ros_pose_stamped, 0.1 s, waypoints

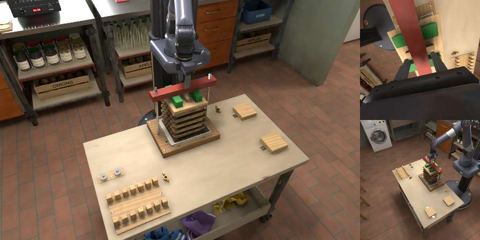R 455 -148 334, 0 0 -100, 100 0 0, 57. Base. Camera 1336 -583 1055, -64 31 -70, 42 91 1
pose: {position: {x: 0.4551, y: -0.1477, z: 0.3342}, orientation: {x: 0.708, y: 0.707, z: 0.001, w: 0.001}}
gripper: {position: 0.0567}
base: {forward: 0.0000, left: 0.0000, turn_left: 0.000}

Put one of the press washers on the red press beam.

pose: {position: {x: 0.4551, y: -0.1477, z: 0.3522}, orientation: {x: 0.708, y: 0.707, z: 0.000, w: -0.001}}
base: {forward: 0.0002, left: 0.0005, turn_left: 0.000}
